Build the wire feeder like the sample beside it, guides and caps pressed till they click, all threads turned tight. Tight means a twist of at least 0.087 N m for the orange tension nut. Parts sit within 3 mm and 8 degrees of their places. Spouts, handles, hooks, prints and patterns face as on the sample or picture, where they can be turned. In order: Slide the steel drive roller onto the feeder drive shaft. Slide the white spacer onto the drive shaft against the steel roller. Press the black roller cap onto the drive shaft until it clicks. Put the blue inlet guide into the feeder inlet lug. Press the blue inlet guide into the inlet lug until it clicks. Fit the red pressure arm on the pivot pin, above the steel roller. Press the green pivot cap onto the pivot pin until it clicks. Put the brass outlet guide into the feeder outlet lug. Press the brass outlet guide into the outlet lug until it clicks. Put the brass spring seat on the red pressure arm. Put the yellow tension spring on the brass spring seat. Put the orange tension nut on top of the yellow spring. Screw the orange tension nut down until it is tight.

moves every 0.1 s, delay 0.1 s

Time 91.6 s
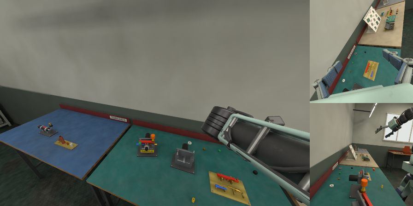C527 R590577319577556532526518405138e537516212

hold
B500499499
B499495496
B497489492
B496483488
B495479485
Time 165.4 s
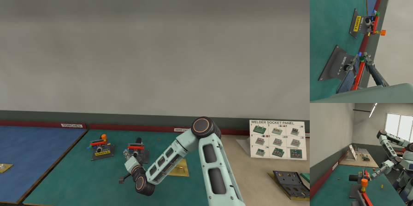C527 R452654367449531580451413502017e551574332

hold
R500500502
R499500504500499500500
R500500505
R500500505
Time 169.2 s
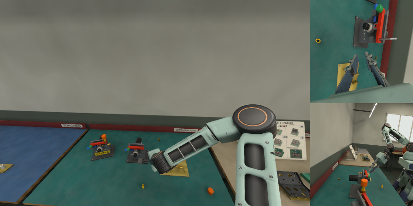C527 R495659364483578561470437572026e574550313

R544510502485512500500e511487482
R543510501485512500500e509489485
R543511502485512500500e509494488
R544512502485512500500e511501492
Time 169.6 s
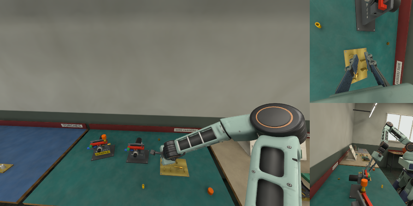C527 R515664365492590544485456588026e580545305

R543512502485512500500e515508495
R545512502485512500500e518514497
R543512502485512500500e519519500
R542513502485512499500e518522503
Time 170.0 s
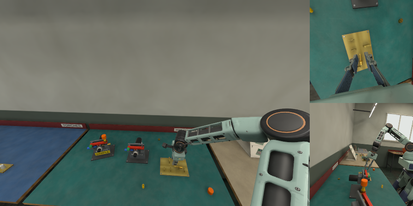C527 R534669367498597523502477597026e587548302

R532516502487510499500e511523509
R521518502488509500500e504522513
R510516501491507500500e499517513
R503512501494505499500e497512511
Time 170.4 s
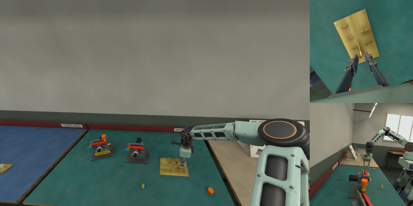C527 R546675367499600504517497598026e592558305

R501506500
hold
hold
hold
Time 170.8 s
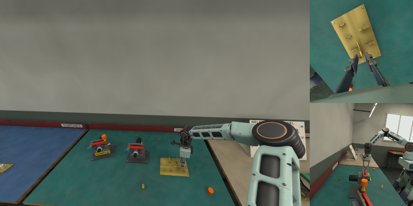C527 R547678368501600500520500598026e592561308

R500505500
R500509500
R500513500500500501500
R500515500
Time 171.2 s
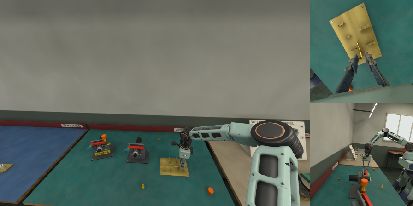C527 R547680368500600500520500598026e592562309

R500512501
R499508500
hold
R500501500
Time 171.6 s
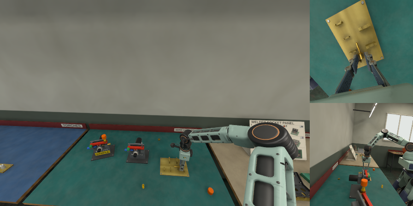C527 R547685368500600500520500598026e592565311

hold
R500500500500500500481
hold
hold
hold
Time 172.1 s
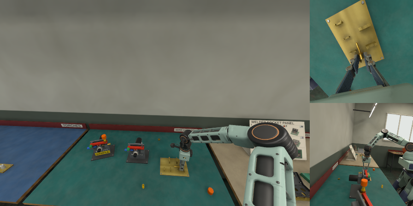C527 R547685368500600500520500598015e592565311

hold
hold
hold
hold
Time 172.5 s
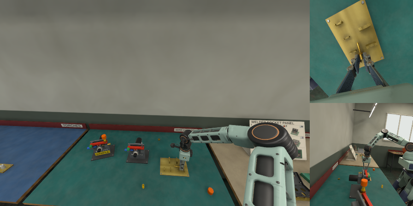C527 R547685368500600500520500598014e592565311

R500497500501500500500
R500490500503500500500
R496480500506499499500
R490471500509497499500
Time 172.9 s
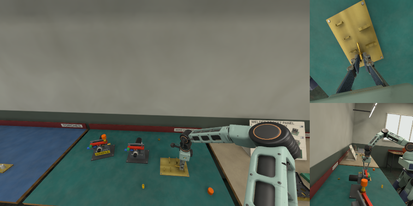C527 R547683368500600502520498598014e592563309

R478470503510497499500
R467475506510497498500e481477499
R458479509510497498500
R454481510510497499500
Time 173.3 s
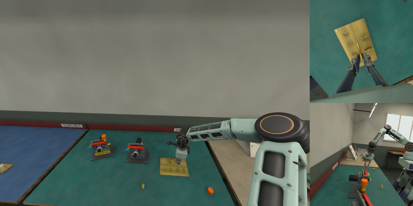C527 R537671369502599517516483597014e587552306

R454482509510497499500
R454482509510497499500
R455482509510497499500e471491508
R455482510510497499500e472493508
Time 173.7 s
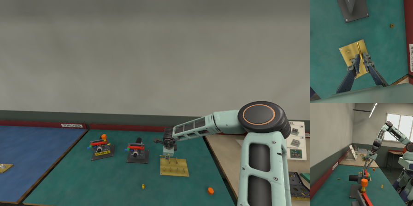C527 R517663373503595532511468594014e573544309

R459486508510497499500e472495508
R464491505509497500500
R473496502507498500500
R482499501505498500500
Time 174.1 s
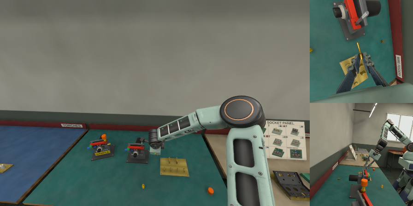C527 R499657376503589546506454589014e561542313

R490500500503499500500
hold
R500500500
hold
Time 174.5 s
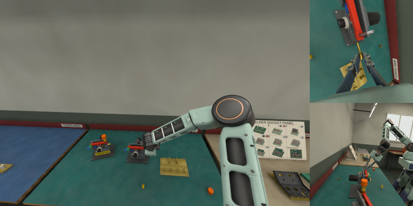C527 R494657376502586550505450586014e556542314

R500500500
R499500500
R497499500
R495499500
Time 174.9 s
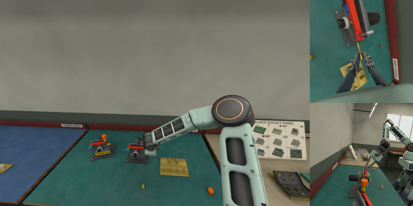C527 R493657376502586550505450586014e556543315

R494500500
R495500501
R495500501
R495500500
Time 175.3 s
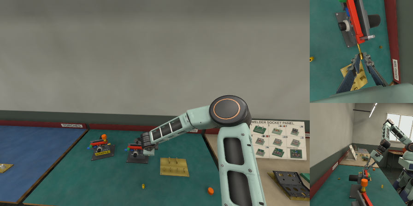C527 R491657376502586550505450586014e555543315

R495500500
R495499501
R495499501
R494499500
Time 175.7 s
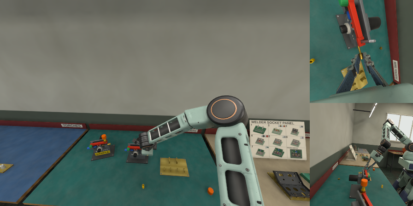C527 R489657377502587550505450586014e553543316

R495499500501500500500
R495500501
R495500501
R495499500
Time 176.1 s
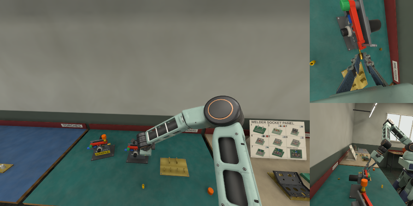C527 R487657377502586551505449586014e551544317

R495499500
R494500501
R494500501
R496499500
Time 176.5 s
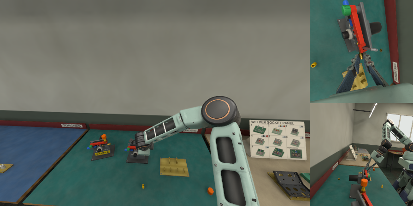C527 R484657377502586550505449586014e550545318

hold
hold
R500500500500500500510
R500500500500500500508
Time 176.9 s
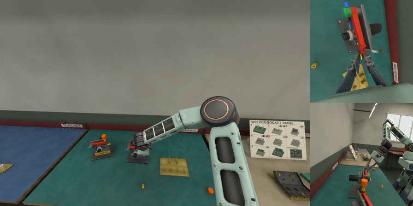C527 R484657377502586550505449586014e549545318

hold
R500500500
R501500500
R506501500
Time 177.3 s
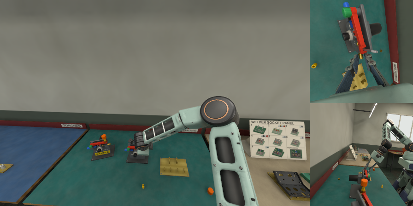C527 R484657377502586550505449586022e549545318

R511502500e510501498
R513502500
R512502500
R507501500
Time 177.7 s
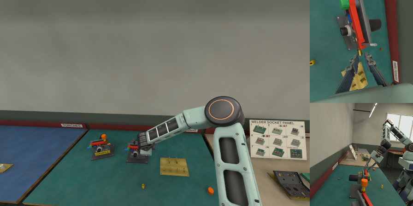C527 R488657377502586551505449586023e552544317

R503501500
hold
R500500500500500500478
hold
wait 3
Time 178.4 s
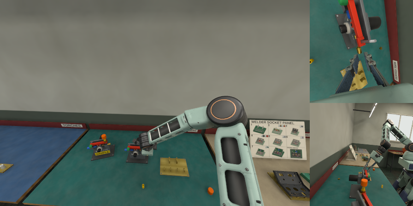C527 R489657377502586551505449586023e553544317

hold
hold
hold
hold
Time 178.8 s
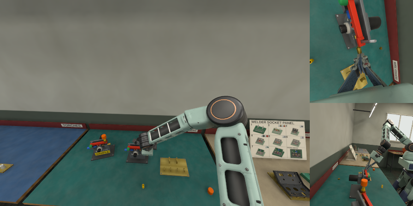C527 R489657377502586551505449586000e553544317

R496500500
R492500500
R491500501
R491500501
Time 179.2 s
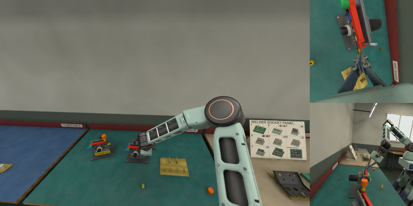C527 R487657377502586551505449586000e552544317

R491500501
R488500501
R485500501
R482500501
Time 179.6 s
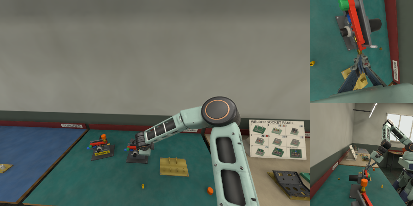C527 R486657377504586550505450586000e549545318

R479501502
R476501502
R474501502
R471501503
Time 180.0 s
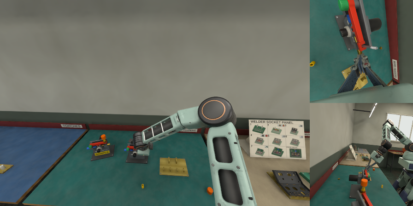C527 R485657378507586550506450586000e546546319

hold
hold
R490498500500500505500
R507495498500504506500e518492492
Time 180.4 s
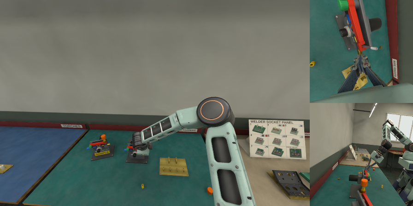C527 R485657377508587550506450586000e545546320

R517493502500508509500e526493490
R523494508500511512500e528497491
R519504522500512514500
R515510533500512514535
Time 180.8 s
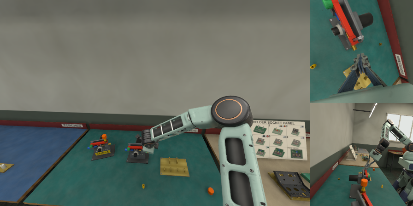C527 R493655380501587549525452584000e556544316

R513513537500511514500
R513512538500511514500
R514512538500512514500e519526510
R513513538500512514500e518527509
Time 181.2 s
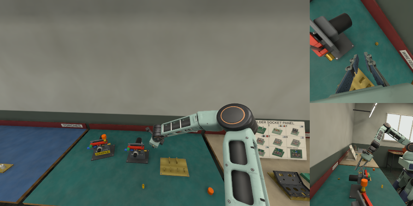C527 R499661396491587549549461578029e565552319

R513513537500512514500e516527508
R513512537501512513500e514528508
R514513537501512513500
R513513537501511514500
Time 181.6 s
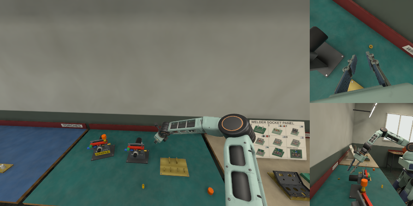C527 R505667413483584551570474567035e572565323

R513513537501511514500
R512514536501512514500
R508516529500511513500
R504517519500510512500
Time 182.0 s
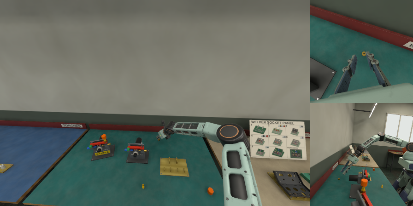C527 R510673429474580555584490553035e576578326

R501513510501507508500
R500510505501505505500
hold
hold
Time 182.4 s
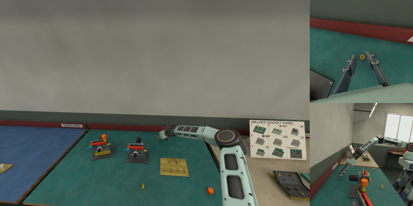C527 R511678433471577558589500545035e576586327

R500500500
hold
R500501500
R499505502
R498510504
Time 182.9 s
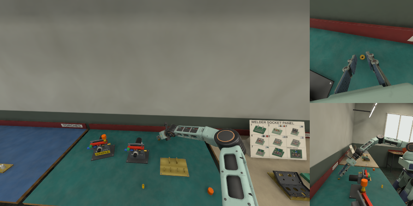C527 R511679433471576558589500545035e576586328

R497514506
R496515506
R497513505
R499509504
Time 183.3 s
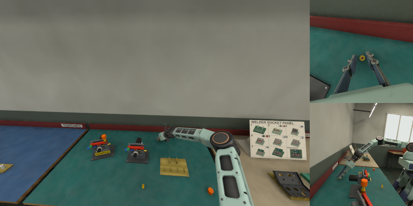C527 R509685435471577558589500545035e574591329

R499505502
hold
hold
R501500500500500500474
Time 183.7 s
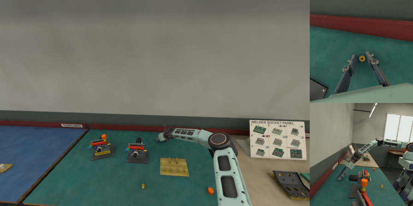C527 R509687436471576558589500545035e572593330

hold
hold
hold
hold
